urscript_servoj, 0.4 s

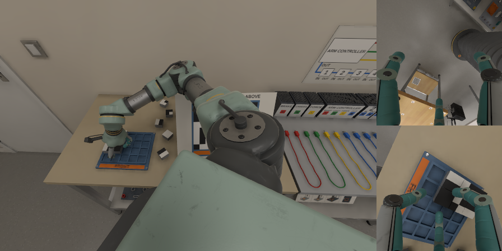R joints 69 49 -94 102 -140 71 -75, 528 -243 59, 29 10 -95, 43 -90 4, 60, tips 0 -38 146, 33 19 147, -33 19 146. L joints -8 127 15 117 -82 93 -87, 354 384 407, 0 0 -100, 0 -100 0, 142, tips 0 82 147, 71 -41 147, -71 -41 147. Torso joints 489. Base. Head -62 50. Camera 62 -67 670, 30 -56 -77, -88 -48 0
servoj([1.2096, 0.8496, -1.6356, 1.7845, -2.4493, 1.2476, -1.3022]) # right
rq_move(147) # right
set_thumb([0.000, -0.038, 0.146]) # right
set_index([0.033, 0.019, 0.147]) # right
set_middle([-0.033, 0.019, 0.146]) # right
servoj([-0.1355, 2.2224, 0.2580, 2.0385, -1.4363, 1.6248, -1.5240]) # left
rq_move(0) # left
set_thumb([0.000, 0.082, 0.147]) # left
set_index([0.071, -0.041, 0.147]) # left
set_middle([-0.071, -0.041, 0.147]) # left
set_torso([0.489])
set_base([0.000, 0.000, 0.0000])
set_head([-1.0739, 0.8741])

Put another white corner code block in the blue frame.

servoj([1.2778, 0.9145, -1.6320, 1.7408, -2.3056, 1.3056, -1.4340]) # right
set_middle([-0.034, 0.020, 0.146]) # right
set_base([0.000, 0.000, 0.0003])
